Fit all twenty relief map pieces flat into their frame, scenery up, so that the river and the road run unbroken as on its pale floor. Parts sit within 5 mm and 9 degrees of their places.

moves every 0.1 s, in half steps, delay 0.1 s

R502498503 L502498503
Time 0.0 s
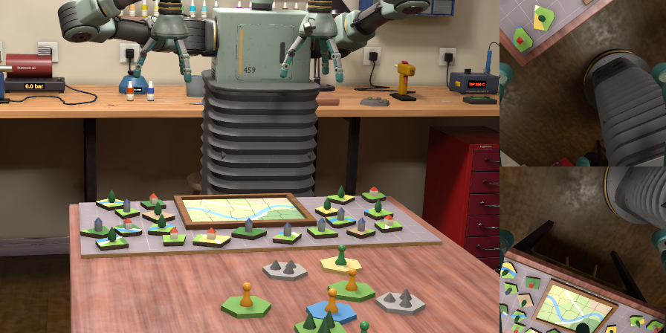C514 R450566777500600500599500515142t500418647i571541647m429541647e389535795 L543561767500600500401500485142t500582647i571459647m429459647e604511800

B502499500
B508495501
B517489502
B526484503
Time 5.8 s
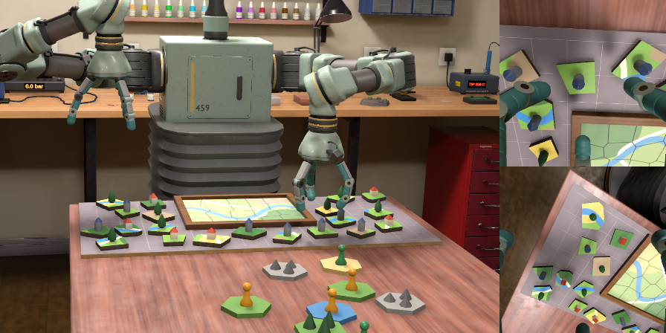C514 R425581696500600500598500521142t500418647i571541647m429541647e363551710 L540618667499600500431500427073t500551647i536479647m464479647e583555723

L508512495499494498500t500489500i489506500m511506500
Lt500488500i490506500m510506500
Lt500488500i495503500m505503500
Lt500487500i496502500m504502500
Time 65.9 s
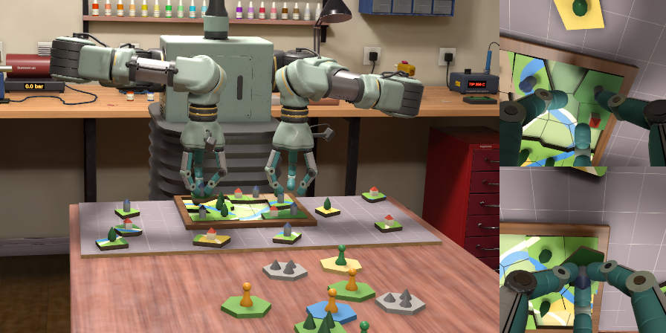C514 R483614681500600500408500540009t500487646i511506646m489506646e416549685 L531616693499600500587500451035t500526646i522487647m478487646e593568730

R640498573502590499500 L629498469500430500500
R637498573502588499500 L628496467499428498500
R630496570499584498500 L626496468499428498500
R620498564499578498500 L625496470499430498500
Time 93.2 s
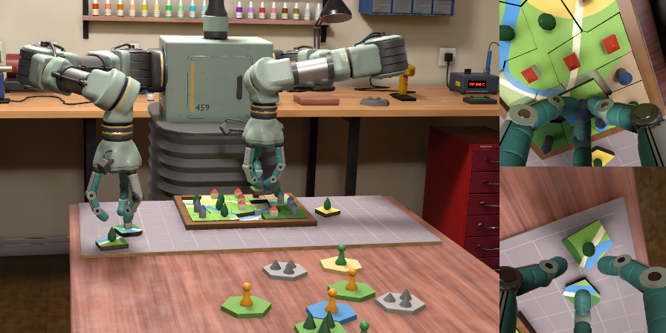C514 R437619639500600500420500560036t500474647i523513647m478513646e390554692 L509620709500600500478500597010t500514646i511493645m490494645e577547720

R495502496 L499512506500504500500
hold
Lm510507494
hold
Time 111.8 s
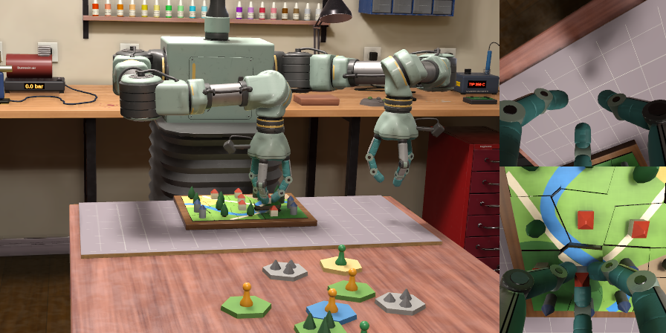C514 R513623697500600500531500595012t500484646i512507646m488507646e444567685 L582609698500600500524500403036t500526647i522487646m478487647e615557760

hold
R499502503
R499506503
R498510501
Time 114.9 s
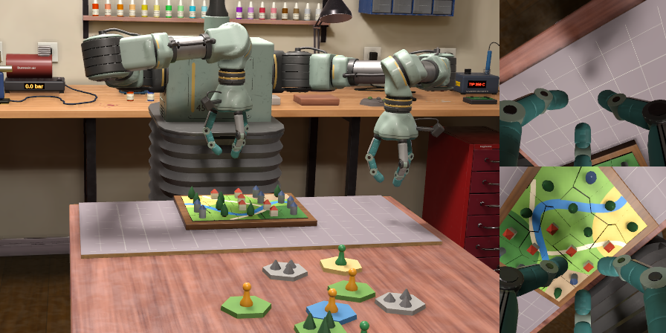C514 R491598708500600500455500589035t500474647i522513646m478513647e424546686 L582609698500600500523500403036t500526647i522487646m478487647e615556760

hold
hold
hold
hold
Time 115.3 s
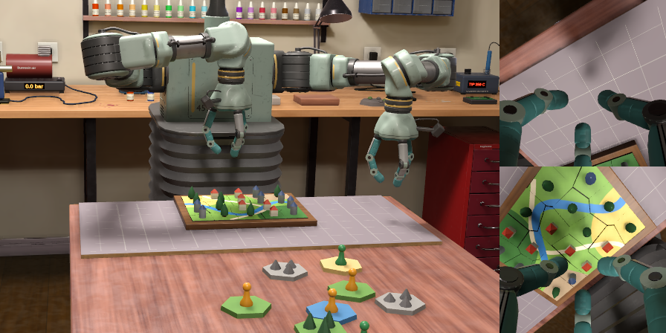C514 R491598708500600500455500589035t500474647i522513646m478513647e425546686 L582609698500600500523500403036t500526647i522487646m478487647e615556760

hold
hold
hold
hold
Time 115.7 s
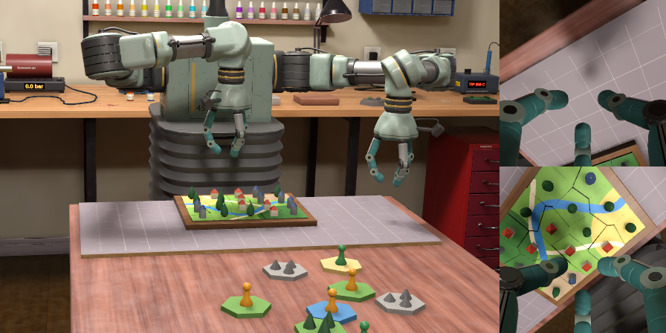C514 R491598708500600500455500589035t500474647i522513646m478513647e425546686 L582609698500600500523500403036t500526647i522487646m478487647e615556760

done
